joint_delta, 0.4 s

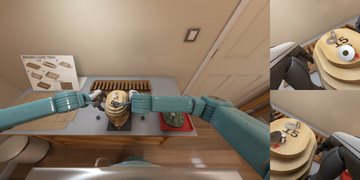R joints 63 16 -83 117 20 -93 100, 418 33 170, 5 26 -97, 100 -9 3, 39, tips 6 10 124, 13 85 125, 7 44 72. L joints 53 61 -70 133 30 -64 85, 421 176 168, 4 -30 -95, -100 -5 -2, 46, tips 7 -6 124, 12 -90 125, 6 -43 72. Torso joints 368. Base. Head 0 49. Camera 125 0 621, 66 0 -75, 0 -100 0

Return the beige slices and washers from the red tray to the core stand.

R512490498501509502508499t509501501i503498501m500500501 L506493503510510493501497t508499501i503503501m500500500 B500500500
